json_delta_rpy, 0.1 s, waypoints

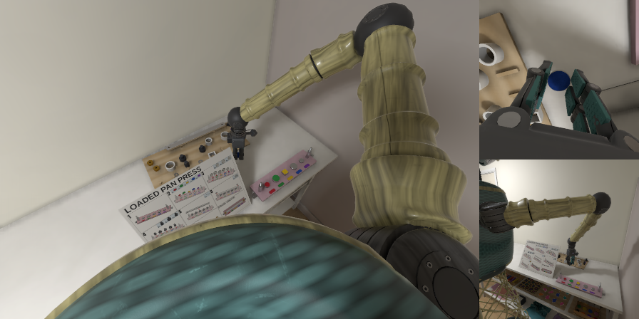R 675 -223 81, 1 1 -100, -94 34 -1, 33. Base. Head -20 54. Camera 119 -27 852, 55 -20 -81, -34 -94 0

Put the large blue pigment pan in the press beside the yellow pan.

{"arm": {"position": {"x": -13.5, "y": -26.9, "z": -1.8}, "rotation": {"roll": -0.3, "pitch": 0.2, "yaw": 3.8}, "grip": 0.25}, "base": {"forward": -0.1, "left": 0.0, "turn_left": 0.0}, "head": {"pan": -0.9, "tilt": -0.7}}
